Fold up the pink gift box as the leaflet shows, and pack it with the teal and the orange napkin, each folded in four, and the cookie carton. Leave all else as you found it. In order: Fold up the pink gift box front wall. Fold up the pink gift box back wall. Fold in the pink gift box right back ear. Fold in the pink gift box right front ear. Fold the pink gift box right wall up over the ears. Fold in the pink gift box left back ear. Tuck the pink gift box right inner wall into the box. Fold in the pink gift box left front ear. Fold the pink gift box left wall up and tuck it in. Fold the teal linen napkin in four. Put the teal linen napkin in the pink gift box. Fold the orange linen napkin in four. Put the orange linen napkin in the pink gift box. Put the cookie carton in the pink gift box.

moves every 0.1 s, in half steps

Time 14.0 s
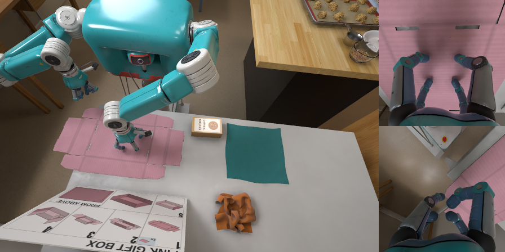C562 R394659374500600500487500401006t500500623i519500591m500519591r481500591e328634379 L445676325500600500561500421064t500540623i540500623m500463623r461500623e508589342

L479502505r495500501
L481502506m500495501
L481502506
L480502503m500495501
L479502505
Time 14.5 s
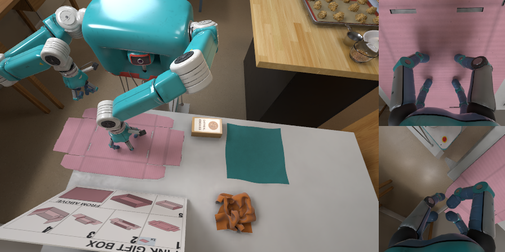C562 R394659374500600500487500401006t500500623i519500591m500519591r481500591e328634379 L440676326500600500561500421065t500540623i540500623m500461623r460500623e504590342

L479504505m500495500
L479502505
L479502505
L481502506
L484502505
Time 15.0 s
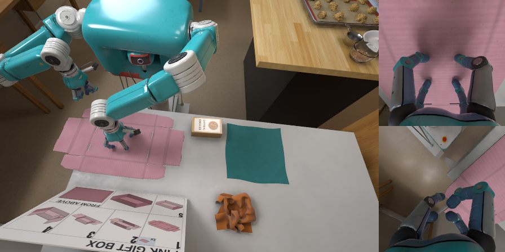C562 R394659374500600500487500401006t500500623i519500591m500519591r481500591e328634379 L435676326500600500562500421068t500540623i540500623m500458623r460500623e500591343

L488502505
L494502503m500499500
hold
Lm500500501r497500500
Lm500501501
